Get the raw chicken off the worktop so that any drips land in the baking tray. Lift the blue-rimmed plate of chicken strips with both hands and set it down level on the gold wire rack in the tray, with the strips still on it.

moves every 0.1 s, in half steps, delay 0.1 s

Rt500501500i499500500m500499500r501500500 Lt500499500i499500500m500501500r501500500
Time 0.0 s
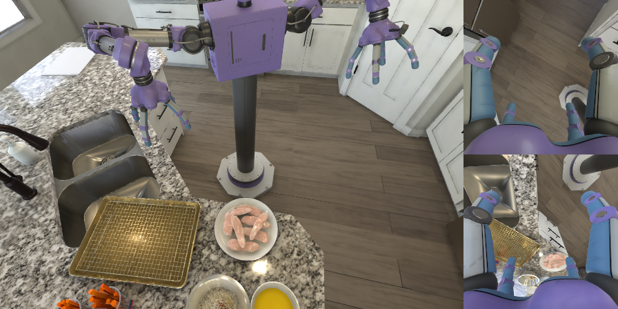C552 R421648408500600500596500474195t500390679i609500679m500609679r391500679 L636633452527589463448481417195t500610679i610500679m500390679r390500679

R500504494500502498500t500512500i488500500m500488500r512500500 L499504488498500504500t500488500i488500500m500512500r512500500
R499508482502504494500 L498512472493498510500i488500500m500512500r512500500
R498516468503506488500t500510499i489500499m500489499r511500499 L491520452489496519500t500490500i489500500m500511500r511500500
R500520458501508484500t500506499i490500499m500490499r510500499 L485530439488494529500t500494500i489500500m500511500r511500500
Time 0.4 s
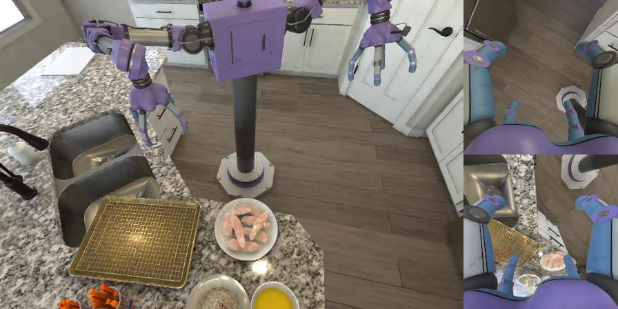C552 R421651403506600502595495470172t500404679i596500679m500595679r405500679 L635637444518589459452471417174t500597679i596500679m500404679r404500679

R503524448501510480500t500505500i489500500m500489500r511500500 L478532433486494533500t500495500i489500500m500511500r511500500
R509526445501512478500t500506500i488500500m500488500r512500500 L475534437486494535500t500495500i489500500m500511500r511500500
R517522447499512478500t500507500i487500500m500487500r513500500 L475534447488494535500t500493500i489500500m500511500r511500500
R519524445497512476500t500508500i488500500m500488500r512500500 L469530450488494535500t500492500i489500500m500511500r511500500
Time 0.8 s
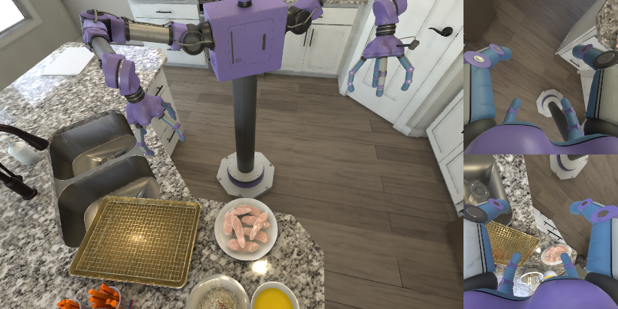C552 R424655394520598502591482464152t500411679i583500679m500583679r418500679 L629643433501588452464456418155t500590679i584500679m500416679r416500679

R523522445495514476500t500508500i488500500m500488500r512500500 L467528454488494537500t500492500i489500500m500511500r511500500
R529520448495514476500t500509500i488500500m500488500r512500500 L470526460488494537500t500491500i489500500m500511500r511500500
R529522450495514474500t500509500i488500500m500488500r512500500 L468524464490492537500t500491500i488500500m500512500r512500500
R531522452495512474500t500510500i488500500m500488500r512500500 L470520466490492537500t500491500i488500500m500512500r512500500
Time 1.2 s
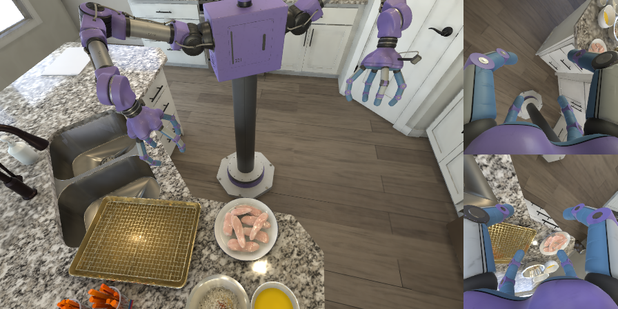C552 R430660383536593497583466455127t500422679i568500679m500568679r432500679 L622649424481582445482442420130t500579679i570500679m500430679r430500679

R534520456493512474500t500510500i488500500m500488500r512500500 L472518467490492535500t500491500i488500500m500512500r512500500
R536520458493514474500t500512500i488500500m500488500r512500500 L476516469490490535500t500491500i488500500m500512500r512500500
R536520462495514474500t500512500i488500500m500488500r512500500 L478512471490488535500t500489500i488500500m500512500r512500500
R536520464495514476500t500512500i488500500m500488500r512500500 L482510473490488535500t500488500i487500500m500513500r513500500
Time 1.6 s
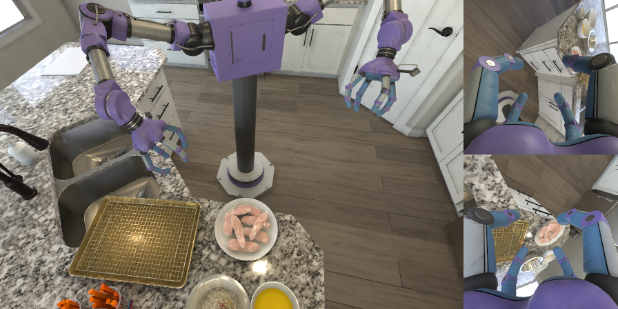C552 R439665373554584489569449449094t500438679i552500679m500552679r448500679 L616652416465569437507435425099t500565679i554500679m500446679r446500679

R538518466495514476500t500512500i488500500m500488500r512500500 L487508477490488535500t500488500i487500500m500513500r513500500
R534518468495514474500t500512500i488500500m500488500r512500500 L489504477490486535500t500487500i487500500m500513500r513500500
R533518472495516474500t500512500i488500500m500488500r512500500 L493504478490484535500t500487500i487500500m500513500r513500500
R533518474495516476500t500512500i490500500m500490500r510500500 L497502480490484533500t500487500i487500500m500513500r513500500
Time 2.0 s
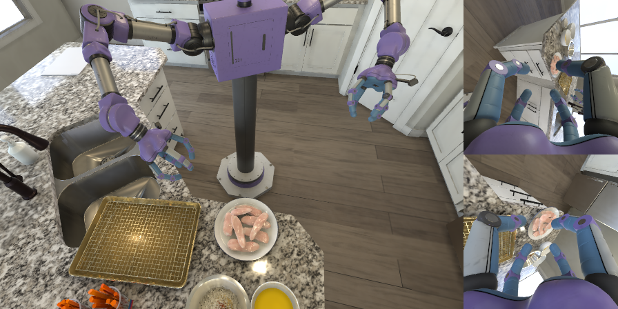C552 R446668367565574482555438444069t500451679i539500679m500539679r461500679 L614652411457556429529434430071t500551679i540500679m500460679r460500679

R531516476495516476500t500512500i495500500m500495500r505500500 L501502482490484531500t500487499i494500499m500506499r506500499
R527516478495516478500t500512500i496500500m500496500r504500500 L505502482490482531500t500487499i494500499m500506499r506500499
R525514483495518478500t500503499i493500498m500493498r507500498 L507500484490482531500t500496499i497500499m500503499r503500499
R523512483495518478500t500510495i481500492m500481492r519500492 L511500485492480531500t500495497i487500495m500513495r513500495
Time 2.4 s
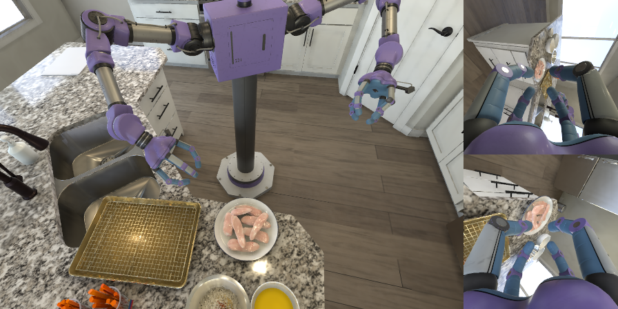C552 R452671362573562471537429441048t500465679i532500679m500532679r468500679 L614652407456540420552439441048t500536678i532500679m500468679r468500679

R517512483495520478500t500504499i495500498m500495498r505500498 L515502487494480530500t500496500i499500500m500501500r501500500
R515510485495520480500t500510497i491500495m500490495r509500495 L515502489494480530500t500498501
R511508487495520480500t500498503i511500504m500511504r489500504 L517502489494478530500t500499502
R509508485497520482500i510500504m500510504r490500504 L521504489496478530500t500499500i498500500m500502500r502500500
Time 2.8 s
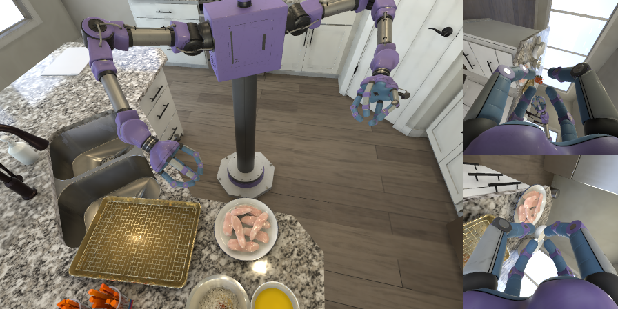C552 R456673357576548457515422439035t500471677i526500676m500525676r474500676 L619652404462525411575452455044t500533679i530500678m500470678r470500678

R505506488497522482500 L522506491496478528500t500490495i484500493m500516493r516500493
R503506488497522482500 L524508493496478528500t500499500i501500500m500499500r499500500
R499506488499522484500 L522510493498478530500t500495499i495500498m500505498r505500498
R495506488501524486500 L520512495502478530500t500503503i509500504m500491504r491500504
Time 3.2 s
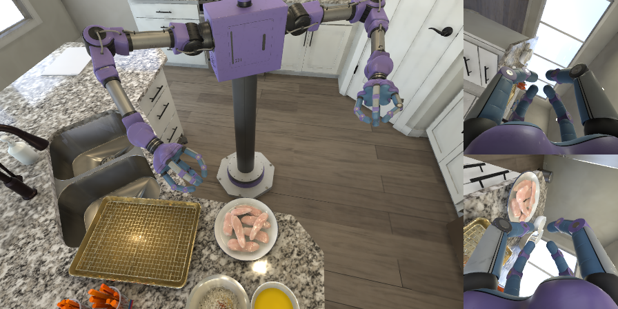C552 R456673354573539444495421438045t500468679i532500679m500532679r468500679 L624654402473516405590470469032t500528677i524500676m500476676r476500676

R493504490501524486500 L518514495502480530500
R489502489501524486500 L514514495502480530500
R489502489501524488500 L512518491504482532500i503500501m500497501r497500501
R489504489503526488500 L505520490506484532500
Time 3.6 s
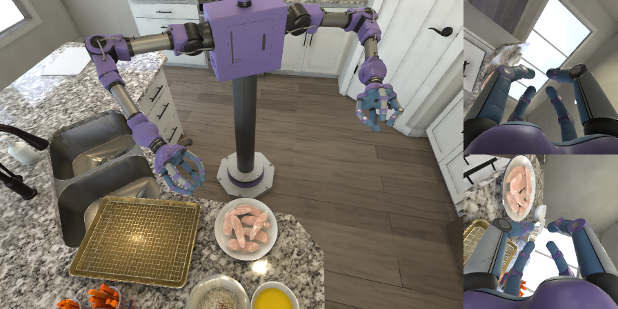C552 R454674351566533432477424440045t500468679i532500679m500532679r468500679 L628657402483512402598493482041t500530679i530500679m500470679r470500679

R487504491505526488500 L497520486506486534500
R485506489507524490500 L489524485508488538500
R485506489509524489500 L481524481510490540500
R483508489511524489500 L477520479510492536500
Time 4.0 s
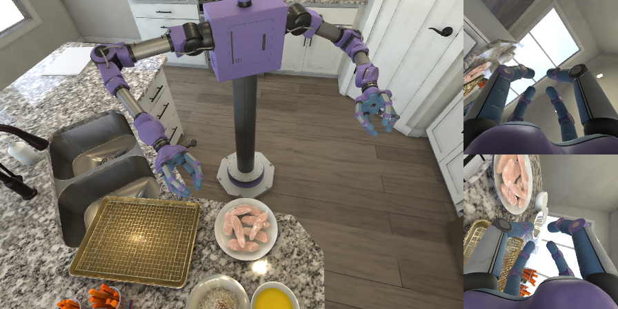C552 R450675349555533423459430441045t500468679i532500679m500532679r468500679 L625661398488514402598519491041t500530679i530500679m500470679r470500679

R485508489511522489500 L471516478510494536500
R489510489516520491500 L465514474512498535500
R493512486518518491500 L458510468512500535500
R497514486520516491500 L452506463514502533500
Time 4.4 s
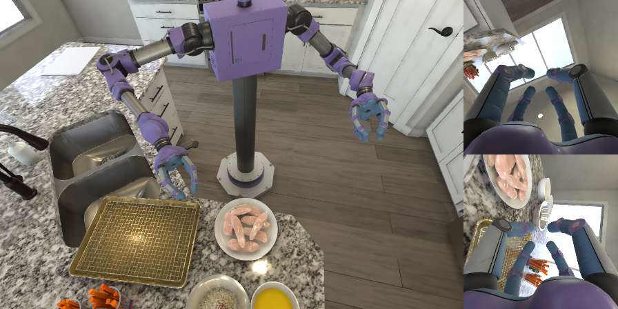C552 R447677346546538420446440441045t500468679i532500679m500532679r468500679 L617664392485519403589545495041t500530679i530500679m500470679r470500679

R501514486521512489500 L446504457516504533500
R499512486522510491500 L443502455516506533500
R501510484522508491500 L439502451518506531500
R505510484520508491500 L437500447520506531500
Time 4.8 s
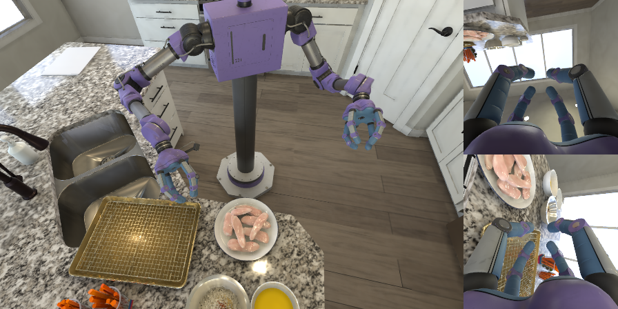C552 R447680344544547423439452436045t500468679i532500679m500532679r468500679 L606665383477524406577563498041t500530679i530500679m500470679r470500679

R507512482520506491500 L435500443524506529500
R509512479522502493500 L433502444525506527500
R511510477522500493500 L431504444527506525500
R513510477522500493500 L431506444527504523500
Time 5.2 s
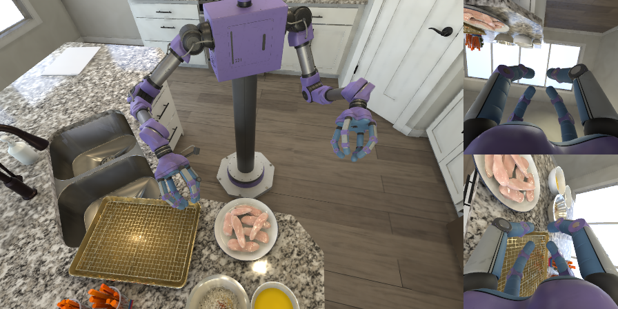C552 R449683339545555430436466431045t500468679i532500679m500532679r468500679 L591666371467535412562578507041t500530679i530500679m500470679r470500679

R515510475524498493500 L431506446529504522500
R516510471524498493500 L429508448531504520500
R520512469524496493500 L429510450533502518500
R520512469526496495500 L427512452533502516500
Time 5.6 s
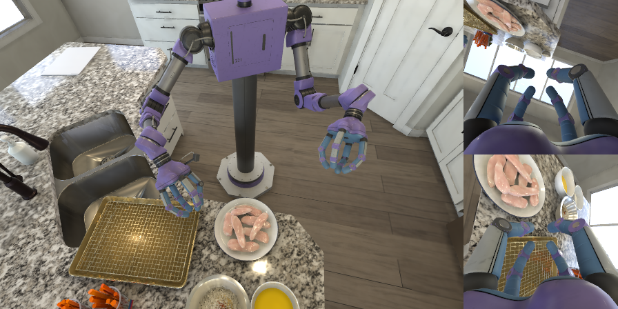C552 R454686333551565444436485425045t500468679i532500679m500532679r468500679 L574668358458549424548583527041t500530679i530500679m500470679r470500679

R520512467526496497500 L425516454535502514500
R522512467526496497500 L425520456535500512500
R522514469528496496500 L424522458535498512500
R522516471528496498500 L424526462535498512500
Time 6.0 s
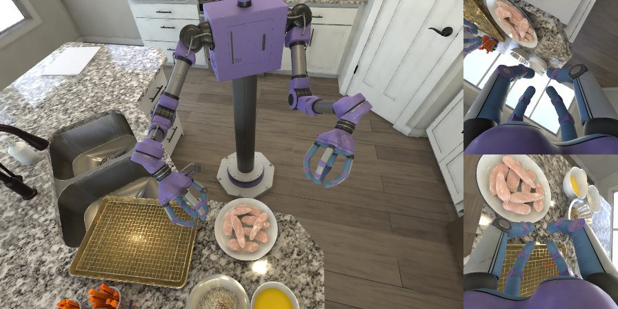C552 R458688328554573458438500421045t500468679i532500679m500532679r468500679 L559673350453561436541579545041t500530679i530500679m500470679r470500679

R521516473526498501500 L426532464535496512500
R519516477526498501500 L428536468535496512500
R517516481528498500500 L430544472535494512500
R517518485528500502500 L432550474533492512500
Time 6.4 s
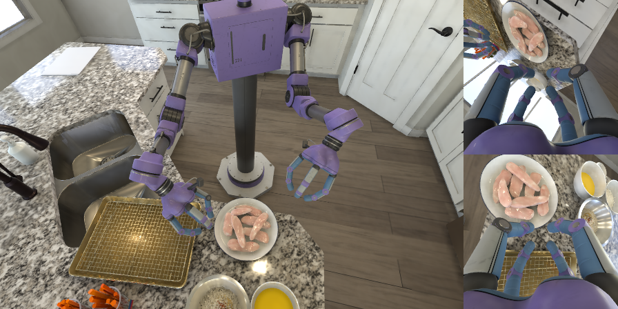C552 R463693323555580477440519422045t500468679i532500679m500532679r468500679 L541683343448572454531566568041t500530679i530500679m500470679r470500679

R513516489524500505500 L439554477531490512500
R510514493522500505500 L449554481527490513500
R508512498520502503500 L463550484521490511500
R506510500514502503500 L475542489515490509500
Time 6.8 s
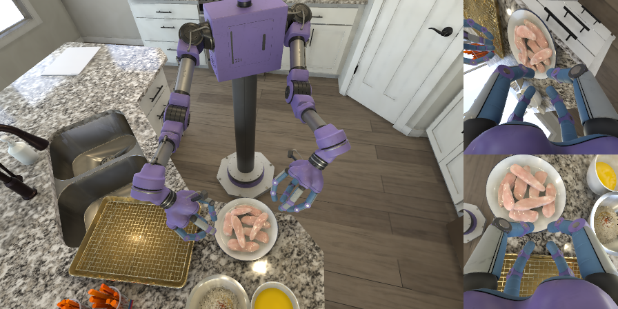C552 R465696322554584490440530426045t500468679i532500679m500532679r468500679 L531694339444575464520554582041t500530679i530500679m500470679r470500679

R502508500508500504500 L488526495508494508500
R500502500504500502500 L496510496
hold
L500500500
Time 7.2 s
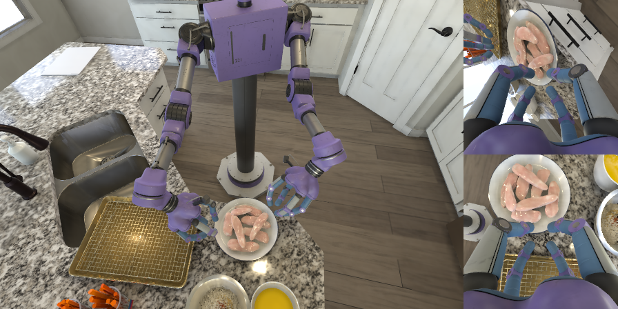C552 R466697322553585493439531427045t500468679i532500679m500532679r468500679 L530696338443574465517552583041t500530679i530500679m500470679r470500679

hold
R504502492 L502506498500498500500
R509506481500498500500 L504514494500496500500
R513512475500494500500 L504524492500494500500
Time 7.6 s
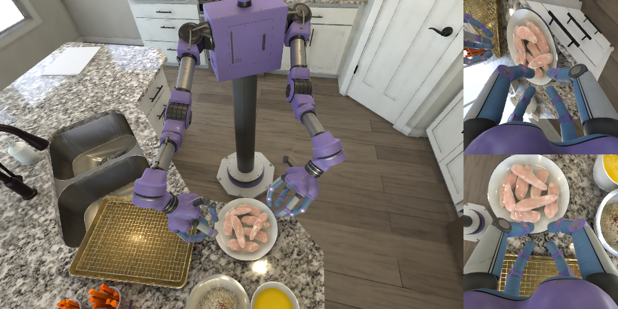C552 R467697320553585493440532426045t500468679i532500679m500532679r468500679 L530698337443574464516552584041t500530679i530500679m500470679r470500679

R513522475500494500500 L504528492500494500500
R509534479498496500500 L502532494500494500500
R505544486498496502500 L502534496500494500500
R504548494500500502500 L500536498500494500500
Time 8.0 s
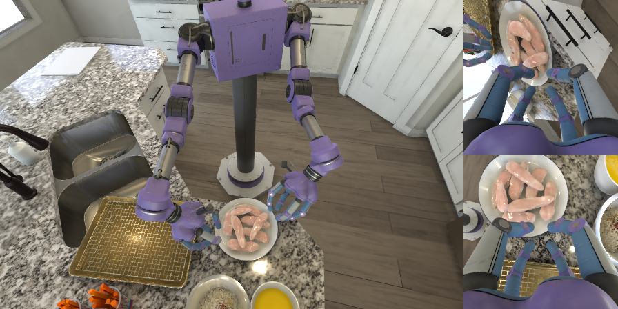C552 R468704316553585495443532424045t500468679i532500679m500532679r468500679 L531704336445574462513552584041t500530679i530500679m500470679r470500679

R504542498 L498536498
R506534500 L492534498
R510524501 L488526497
R516518505498498500500 L484516497
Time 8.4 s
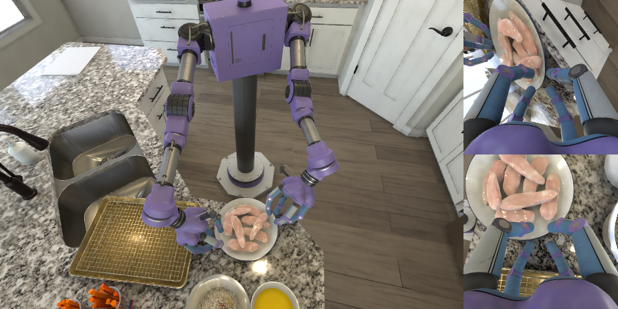C552 R471712317553585495442531424045t500468679i532500679m500532679r468500679 L529712336445574461511552585041t500530679i530500679m500470679r470500679

R518510505498496500500t500501500i499500500m500499500r501500500 L480508495t500499500i499500500m500501500r501500500
R516504505500496500500t500505500i496500500m500496500r504500500 L482504495t500495500i495500500m500505500r505500500
L492502498
R502502502t500505500i495500500m500495500r500499500 L498502500t500500499i495500500m500505500r505500500
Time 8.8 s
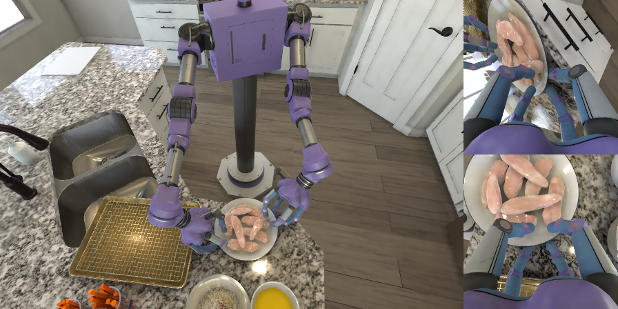C552 R473713318553585496444531423039t500472679i530500679m500530679r469501679 L526713335446574461511552585036t500528680i527500679m500473679r473500679

R500502500t500505500i495500500m500495500r499499500 Lt500501499i495500500m500505500r505500500
R500504500t500505500i495500500m500495500 L498502500i495500500m500505500r505500500
Rt500505500i495500500m500495500 Li495500500m500505500r501500500
R500504500t500505500i495500500m500495500 L498504500i494500500m500506500
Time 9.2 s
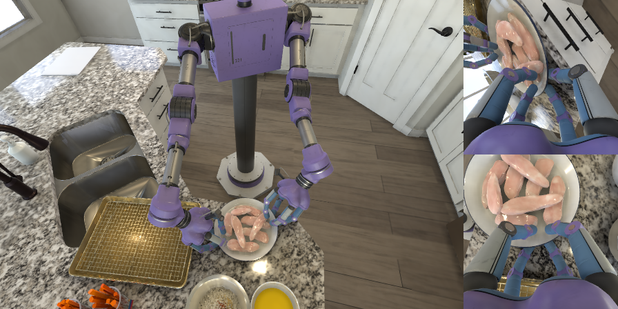C552 R473714318553585496444531423026t500478679i524500679m500524679r469500679 L526713335445574461511552584031t500529679i521500679m500479679r476500680

R500504502t500505500i495500500m500499500 Li494500500m500506500
R500504502t500505500i495500500 L500504500i494500500m500506500
Rt500505500i495500500 L500504502i494500500m500506500
R500504500t500505500i495500500 L500504500i494500500m500506500
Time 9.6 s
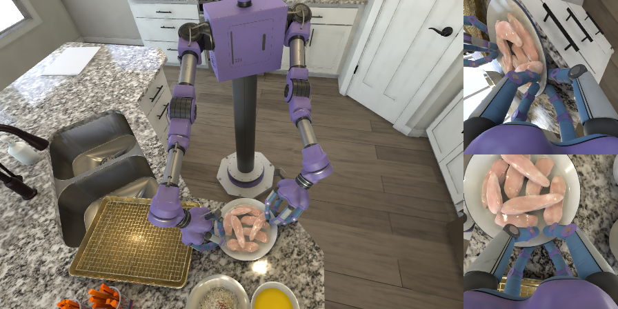C552 R473714318553585496444531423019t500484679i518500679m500523679r470500678 L526713335445574461511552584022t500528678i514500680m500486680r476500679

Rt500505500i494500500 L500504500i494500499m500506499
Rt500505500i494500500 Li493500499m500507499
Rt500506500i494500500 Li493500500m500507500
Rt500506500i494500500r497500501 Li492499501m501508501
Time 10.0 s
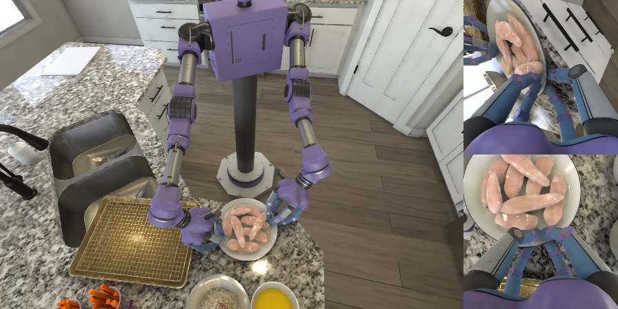C552 R473714318553585496444531423014t500489680i513500680m500523679r470500678 L526714335445574461511552585018t500527678i510501681m499490681r476500679

Rt500505499i493500499 Li491499499m501509499
Rt500503497i494499496m500495498r502500499 Lt500499500i491498494m502509494r506500498
Rt500503497i494498495r503500499 Lt500495498i486498489m502514489r512500494
Rt500505497i492498495m500494498r505500499 Lt500491496i481497486m503519486r516500492
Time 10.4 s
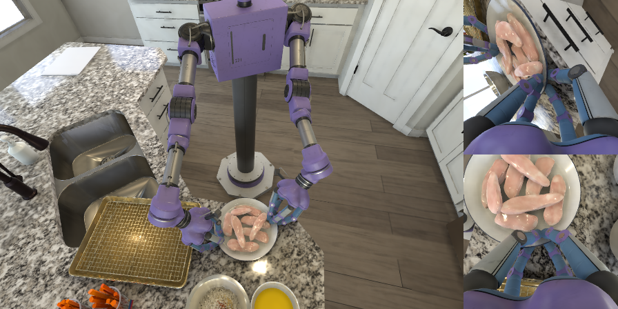C552 R473714318553585496444531423010t500491679i512501680m500521678r472500677 L526714335445574461511552585013t500526677i507504680m497493680r479501678

R500502500 Lt500494498i484497490m503516490r512500494
Rt500504498i492499497 Lt500497499i487496493m503513493r509499496
R500500500t500508496i487499493m500492496r507500497 L500498500498500500500t500497499
R502494500498496500500t500511494i482499490m500486493r512500495 L500490500498502498500i486496493
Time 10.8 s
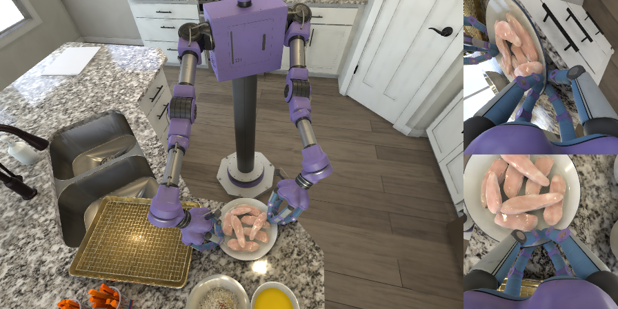C552 R473714318553585496445531423008t500493679i512501680m499520678r473500678 L526714335445574461512553584012t500525677i508504680m498493680r479501678

R504486502496494500500t500512494i481499489r513500494 L500484500496506496500i485496493m502514493
R504480500496494500500m501486493 L500478498494506496500t500495498i483496492m502516493r511499495
R502480500496494500500t500510494r510498495 L498480500496506498500t500494497i482496491m503517492r513498494
R502480498496494500500r509497496 L498480500496506498500t500492496i480496489m503519490r515498492
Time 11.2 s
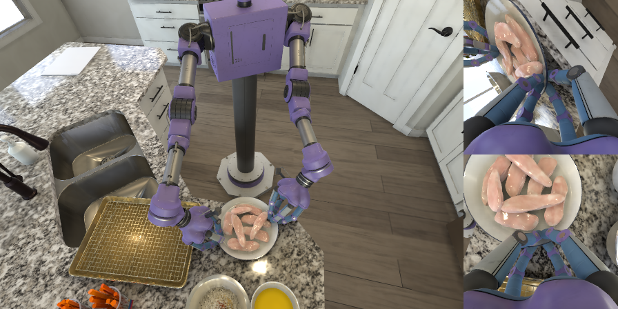C552 R473711318553585496449529419005t500494679i511503680m498519678r476502677 L526711335445574461517555582011t500525678i506505681m496495681r478503679

R500486500496494500500m503486492 L500482500496504498500i480495490
R500490500 L500490500498502498500r516497492
L498496500
R500496500m504486492r508498496
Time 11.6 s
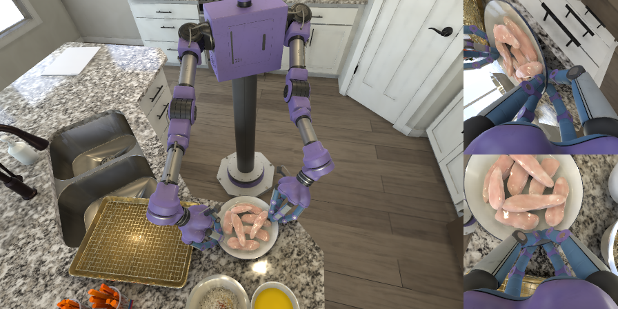C552 R473710318553585496450528418005t500494678i511503680m498519678r476501677 L526709335446574461518556581011t500525678i506505682m495495681r478503679

R500494500
R498490500 L498492502
R492480502m505486492 L492480502
R486474505500502502500 L486474503500502500500
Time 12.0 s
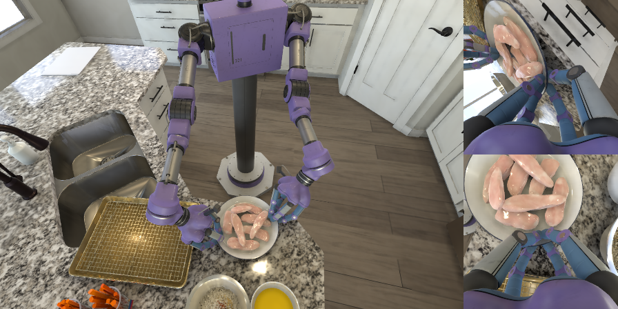C552 R472708318553585496450528418005t500494678i511503680m498519678r476501677 L525708335445574461518556581011t500525678i506505682m495495681r478503679

R480480507500504502500 L482478501498504504500
R475490511500506500500 L480488499498506508500
R465492518500510500500 L470490500497510512500
R455492524500512500500m505486492 L462488502497512516500
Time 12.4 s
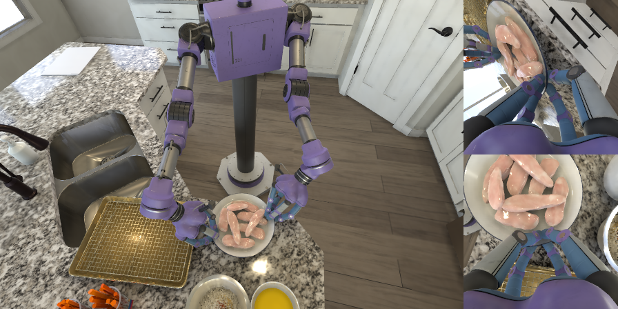C552 R465705321552585493445527421005t500494678i511502680m498519678r476501677 L519704335438569463519559579011t500525678i505505682m495495681r478503679

R453492525500510500500m506486492 L458490504497512516500
R455496524500508500500 L458494506497508516500
R457498522502508500500r507499496 L458498508497508516500
R457500522502506500500 L458500508499508516500
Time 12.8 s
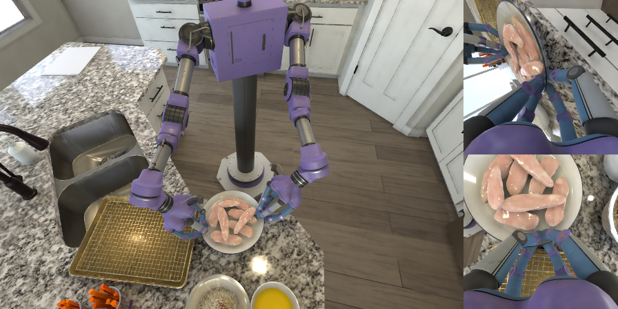C552 R455705326552585489440527425006t500494678i511503680m498519678r477502676 L510703337428561466517563576010t500525677i505505682m495495681r478503679

R461502520500506500500m507486492 L460500506499506514500
R467504518r507498497 L464500508499504512500
R479506513500502500500 L474504507498504508500
R490510507m507485492r506498497 L484510503498502506500
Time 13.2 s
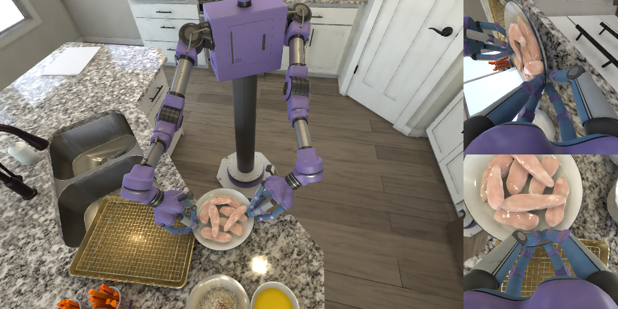C552 R449706329551585488438527426006t500494678i511503680m498520678r477502676 L504704338423555468515564575010t500525677i505505682m495495681r479503679

R498520502 L492516502
R502522500r506498497 L496520502
R508518502m508485491 L502518502
R514512503500502500500r505498498 L506510502502500498500
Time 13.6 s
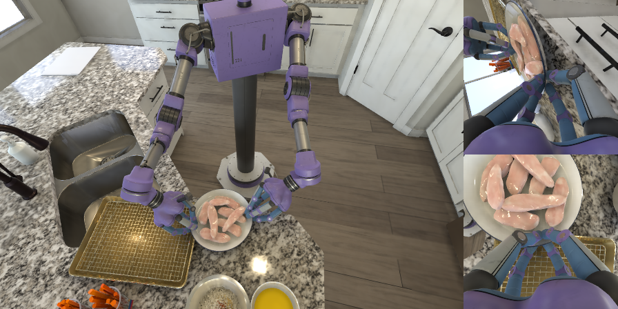C552 R448709329551585488438527426006t500494678i511503680m498520678r478502676 L504708338422554468514565575010t500524677i505505682m495495681r479503679

R520510507 L512504505
R529508510r503499499 L518500507500502498500
R539508512 L527500509500502496500
R549508515 L535498510
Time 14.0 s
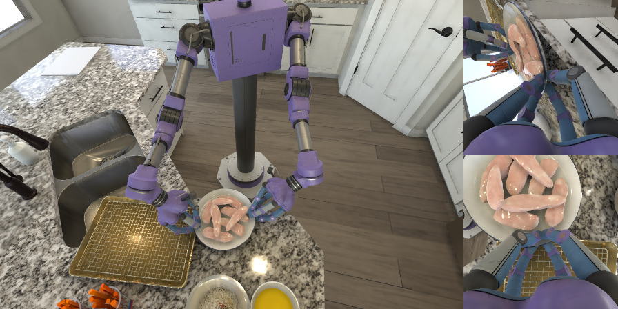C552 R452709331551585487437526427006t500495678i511503680m498520678r477503676 L508708340423556469516564575010t500524677i505505682m495495681r479503679

R561508519502500498500m508484492 L547498513500500494500
R569508522502502498500 L555500517502502494500
R577508524r503497499 L563498519502502492500
R586508527 L573498520502502492500
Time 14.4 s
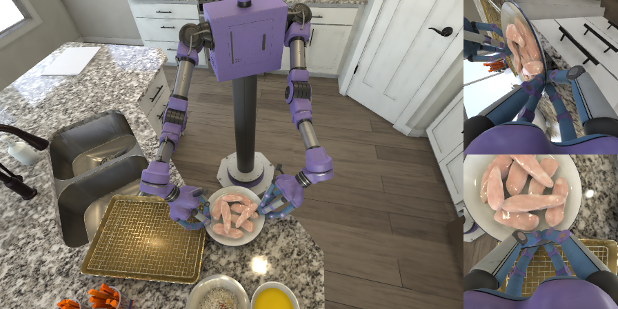C552 R466709336551585486436526428006t500495678i511503680m499520678r478504676 L522709344426560469520563575010t500524677i505505682m495495681r479503679

R594508531502502498500 L581498524502504492500
R598508533 L586498525502504492500
R600508533502502498500 L588498525501502490500
R600508533 L588498525501502490500
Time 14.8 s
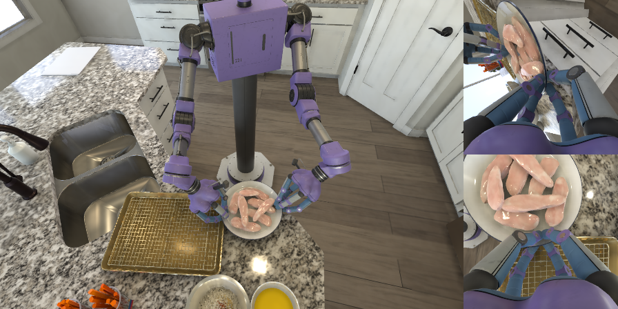C552 R483710342550585485435526429006t500495678i511503680m499520678r478504676 L538708348429565471525561575010t500525677i505505682m495495681r479503679

R600508533502502498500m508484491 L588498525501504490500
R598508533 L588498525499504490500
R598506533r501495500 L588498525501502490500
R594506531502502500500 L583500523501502490500
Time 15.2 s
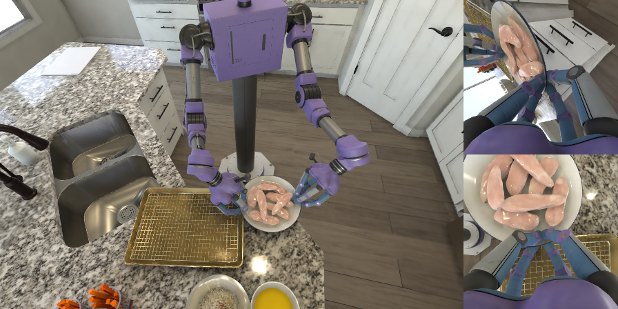C552 R503710349550585484434526430006t500495678i511503680m499520678r479505675 L559708355434570473532558575010t500525677i505505682m495495681r478504679

R584506527 L573498520502502492500
R571506522 L561498519502502492500
R557506519502500498500r500494501 L547498513500502494500
R545506516 L537500510500502496500
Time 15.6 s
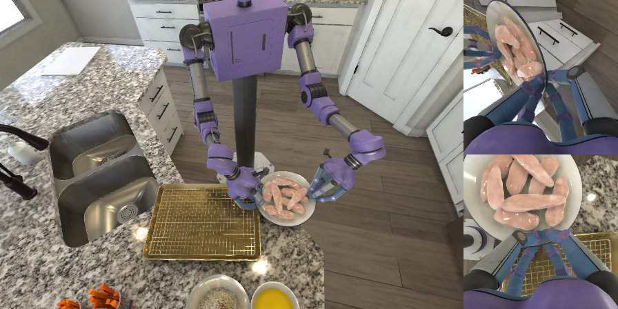C552 R516710354550585484433526431006t500494678i511503680m499520678r479505675 L571708358437573474535557574010t500525677i505505682m495495681r478504679

R535506510r499494501 L525500509502500496500
R524506507 L514498505
L506500502500500498500t500493497i481495489r516495491
Rr499493501 L502500500
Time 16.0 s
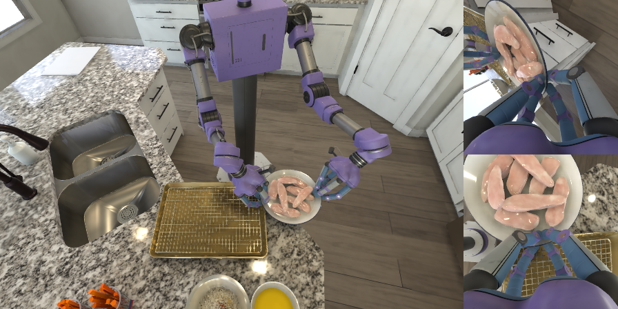C552 R518710355550585484433526431006t500494678i511503680m498520678r479505675 L573709359438574474536556574010t500525678i505505682m495495681r478504679

hold
hold
R506494502 L498488502
R502482500m507483490 L496476500
R496472498 L490470499
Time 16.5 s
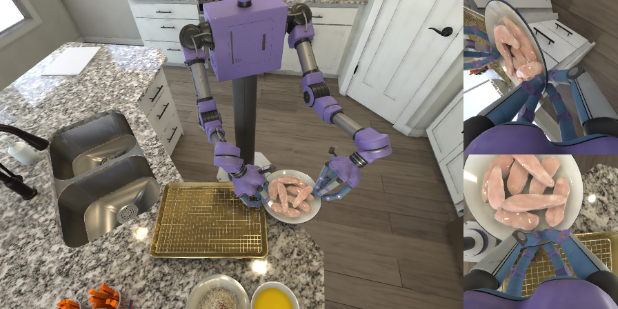C552 R518709355550585484433527431006t500495678i511503680m498520678r477504676 L573707359438574474536556574010t500525678i505505682m495495681r478504679

R488470497 L482474497
R480480493r502496499 L474486495
R471490492 L468496492500500502500
R461496486 L455500488
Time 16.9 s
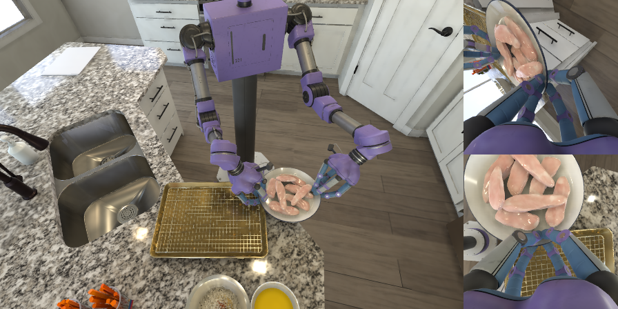C552 R513705354551585484433527431005t500495678i511503680m498520678r476503677 L569703358438574474536557574010t500525678i506505682m495495681r478504679

R451494483 L445500485500500502500
R437494479m508484491 L433498482500498502500
R429496478 L423498480500498504500
R421496476 L415498477
